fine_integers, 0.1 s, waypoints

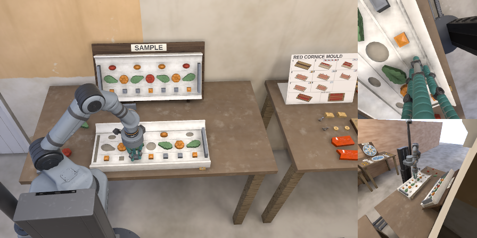R 328 -198 49, 0 1 -100, -97 -25 0, 27. Base. Camera -503 -326 1314, 64 -7 -76, -9 -100 2
32813,-19759,4929,-24797,19168,107,2720,0,0,0

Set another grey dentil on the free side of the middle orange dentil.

32820,-19758,4738,-24794,19170,100,1761,-2,65,0
